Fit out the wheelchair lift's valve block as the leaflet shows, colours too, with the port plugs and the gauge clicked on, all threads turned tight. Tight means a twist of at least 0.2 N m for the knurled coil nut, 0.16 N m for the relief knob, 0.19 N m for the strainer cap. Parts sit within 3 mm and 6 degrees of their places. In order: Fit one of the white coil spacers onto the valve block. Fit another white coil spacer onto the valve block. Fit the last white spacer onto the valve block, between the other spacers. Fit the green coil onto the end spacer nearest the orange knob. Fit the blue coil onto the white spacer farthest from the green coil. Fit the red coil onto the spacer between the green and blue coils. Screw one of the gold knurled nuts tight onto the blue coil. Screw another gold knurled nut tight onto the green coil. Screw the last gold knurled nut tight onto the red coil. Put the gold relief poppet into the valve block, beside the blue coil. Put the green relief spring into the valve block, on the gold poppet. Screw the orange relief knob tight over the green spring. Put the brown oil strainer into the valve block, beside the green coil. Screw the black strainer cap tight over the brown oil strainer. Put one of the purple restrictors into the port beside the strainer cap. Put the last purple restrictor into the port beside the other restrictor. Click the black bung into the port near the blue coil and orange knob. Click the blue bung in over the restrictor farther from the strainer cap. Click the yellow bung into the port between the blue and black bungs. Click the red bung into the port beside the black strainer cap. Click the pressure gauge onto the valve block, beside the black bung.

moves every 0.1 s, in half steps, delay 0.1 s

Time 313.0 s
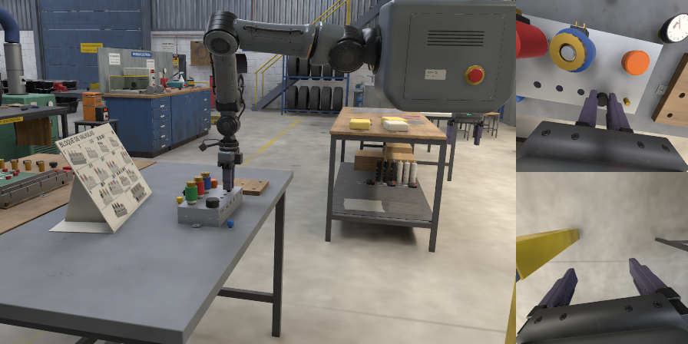C513 R701573687500600500400500504094e741479631 L478605626500600500521500598020e478481576

L500508500
L503508501
L503506501
L503500501
L503496501
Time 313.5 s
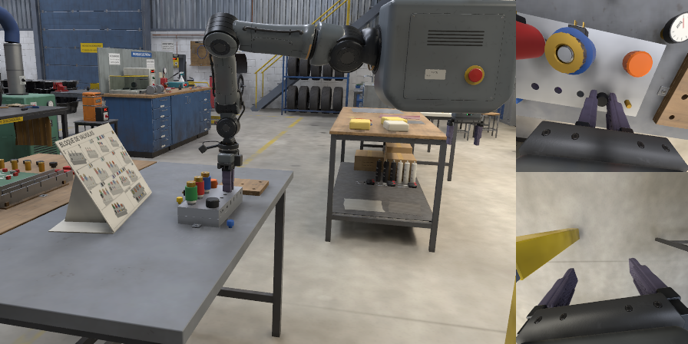C513 R701573687500600500400500504094e741479631 L478607626500600500521500598020e478482576

L503494501
hold
hold
L500500500500500500500
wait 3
L500500500500500500515
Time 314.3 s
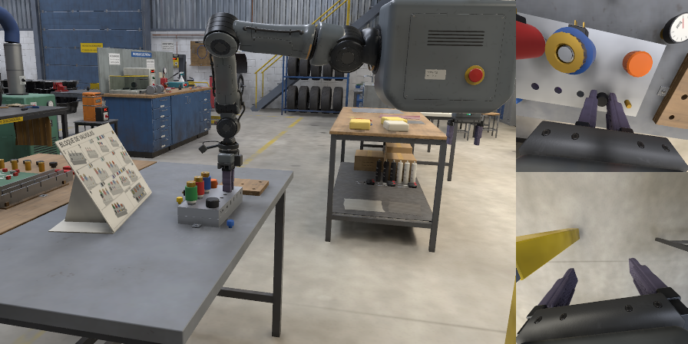C513 R701573687500600500400500504094e741479631 L478607626500600500521500598020e478482576

hold
hold
hold
hold
hold
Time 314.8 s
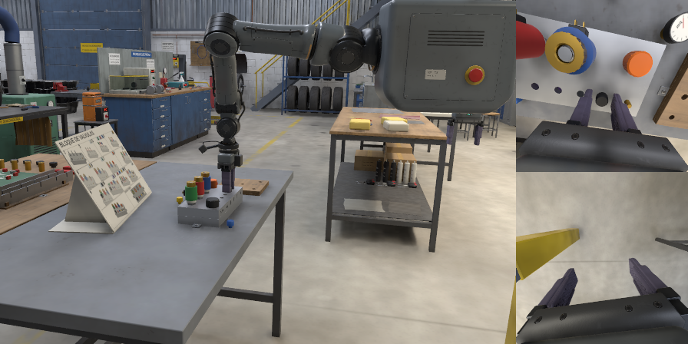C513 R701573687500600500400500504094e741479631 L478607626500600500521500598035e478482576

L500490500
L502466499
L502452486
L505460454
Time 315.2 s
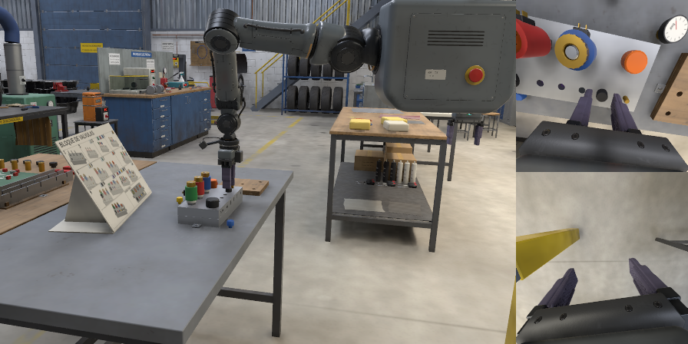C513 R701573687500600500400500504094e741479631 L478602626500600500521500598035e478479575

L510476421
L514490395
L513498380
L512506373e521450464
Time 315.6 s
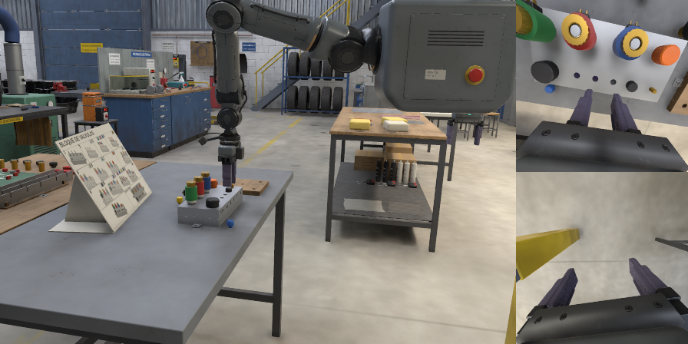C513 R701573687500600500400500504094e741479631 L480597607500600500521500598035e481466568

L512516378e515468471
L514528386e507490481
L511540405
L506546442
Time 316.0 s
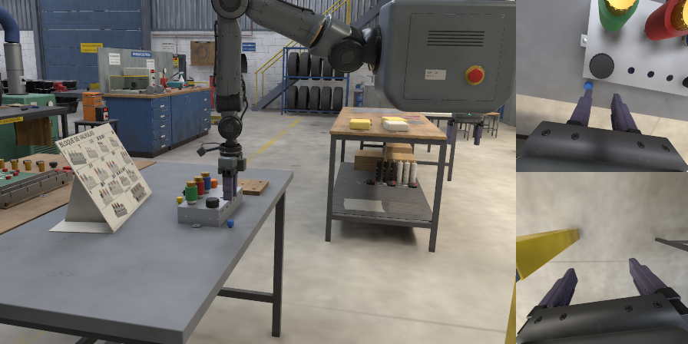C513 R701573687500600500400500504094e741479631 L482601584500600500521500598035e484459562

L502546475
L501538493
L499528498
L499514498
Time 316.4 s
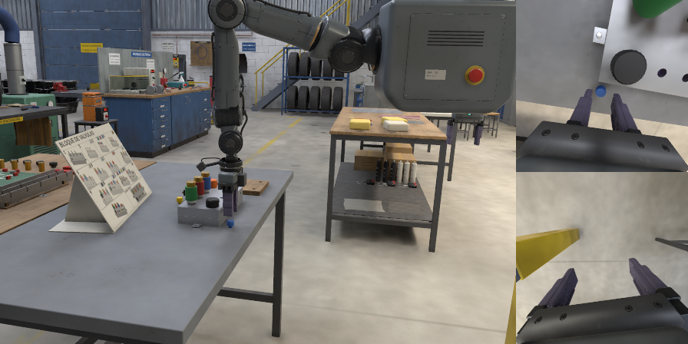C513 R701573687500600500400500504094e741479631 L483611576500600500521500598035e481466564

hold
L500500500
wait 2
L500516500
L499530498
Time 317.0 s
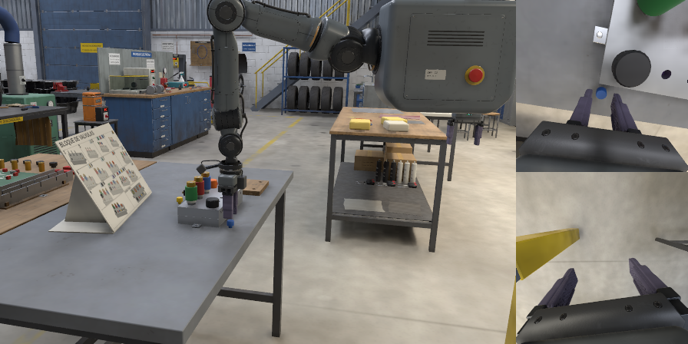C513 R701573687500600500400500504094e741479631 L483612575500600500521500598035e481467565

L501528497
L499516498
L497508499
hold
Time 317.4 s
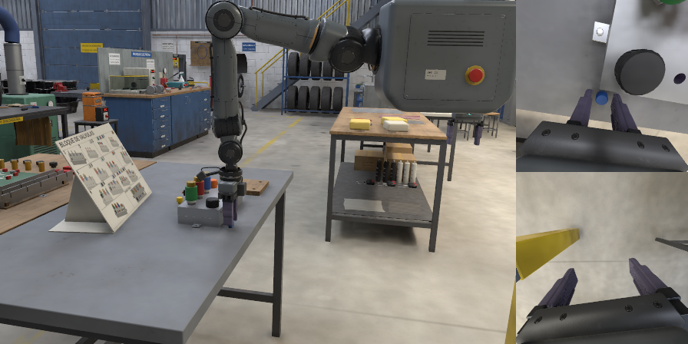C513 R701573687500600500400500504094e741479631 L483618575500600500521500598035e479472567

hold
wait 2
L500500500500500500475
hold
hold
